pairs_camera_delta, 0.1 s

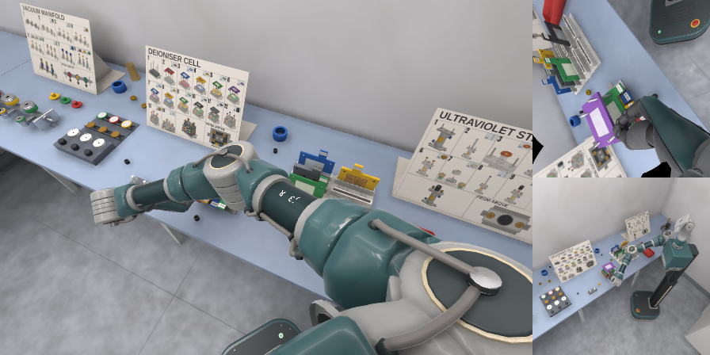R -212 13 713, 40 -65 64, 41 75 52, 0, tips 13 45 123, 22 47 122, 5 58 127, -10 43 55, -22 42 51. Base. Head -27 55. Camera 718, 0 -57 -82

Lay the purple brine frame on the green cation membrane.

position x=-1 y=+3 z=+4 rotation rx=+0.4 ry=+1.8 rz=-1.8 thumb thumb_x=+8 thumb_y=+30 thumb_z=-17 index index_x=-3 index_y=-12 index_z=-7 middle middle_x=-1 middle_y=-31 middle_z=-22 ring ring_x=+0 ring_y=+0 ring_z=+0 little little_x=+0 little_y=+0 little_z=+0 | base forward=+0 left=+0 turn_left=+0.0
